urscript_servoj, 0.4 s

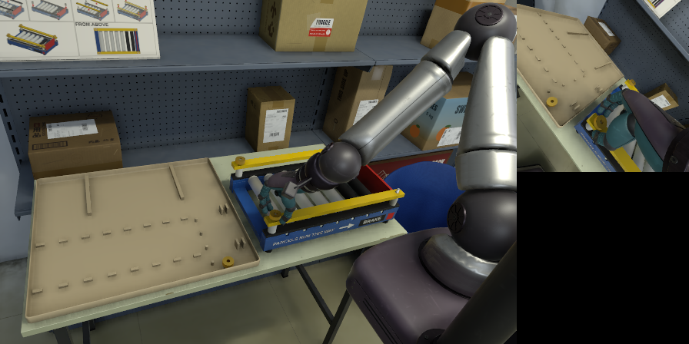R joints 28 52 67 137 56 -50 -72, 379 186 129, -1 -1 -100, 94 35 -1, 34, tips 15 22 124, 24 72 125, 6 71 126, -10 40 66, -21 39 59. Torso joints 668. Base. Camera -156 539 710, 71 -38 -59, -39 -91 13
servoj([0.4834, 0.9099, 1.1686, 2.3914, 0.9822, -0.8736, -1.2588])
rq_move(164)
set_thumb([0.015, 0.022, 0.124])
set_index([0.024, 0.072, 0.125])
set_middle([0.006, 0.071, 0.126])
set_ring([-0.010, 0.040, 0.066])
set_little([-0.021, 0.039, 0.059])
set_torso([0.668])
set_base([0.000, 0.000, 0.0000])

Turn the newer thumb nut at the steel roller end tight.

servoj([0.4641, 0.6897, 0.7875, 2.2137, 0.7761, 0.1820, -1.9336])
set_thumb([0.015, 0.023, 0.124])
set_middle([0.006, 0.072, 0.126])
set_little([-0.021, 0.039, 0.060])
set_base([0.000, 0.000, -0.0001])
